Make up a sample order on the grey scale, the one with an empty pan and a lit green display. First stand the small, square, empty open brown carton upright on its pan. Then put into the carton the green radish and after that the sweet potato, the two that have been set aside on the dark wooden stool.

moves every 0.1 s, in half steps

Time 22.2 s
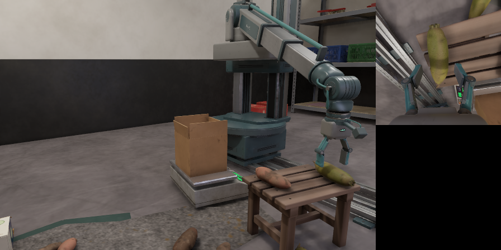C513 R611574447500600504402500482070e606509467

R501552494
R501532496
hold
hold
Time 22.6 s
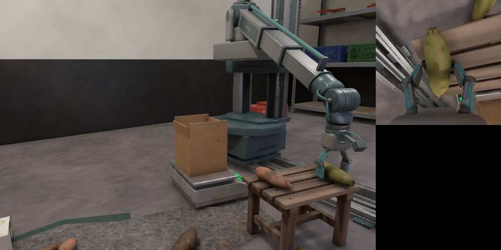C513 R611583446500600503402500482070e607515466

hold
R500500500500500500470
hold
hold
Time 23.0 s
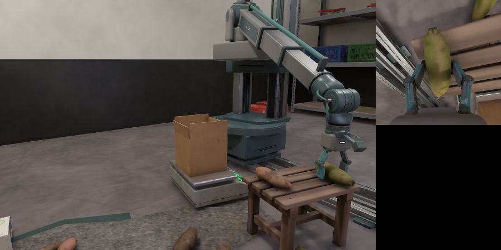C513 R611583446500600503402500482060e607515466

hold
hold
hold
hold
R500500500500500500492
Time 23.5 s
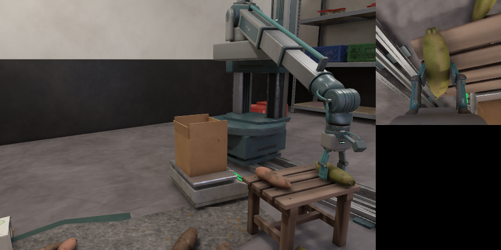C513 R611583446500600503402500482047e607515466

hold
hold
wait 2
R495474505
R486448512
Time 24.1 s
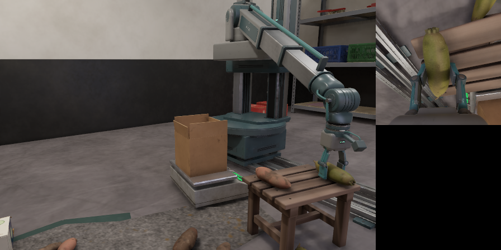C513 R611582446500600503402500482046e606515466

R463426531500494500500
R440422549500486500500
R421426564500476500500
R414432573500470500500
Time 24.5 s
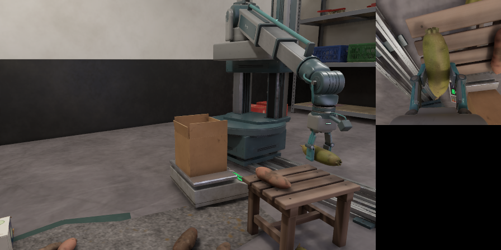C513 R601569454500600503404500474046e599504473

R409438577500468500500
R409440577500468502500
R407440576500468502500
R407442576500468502500
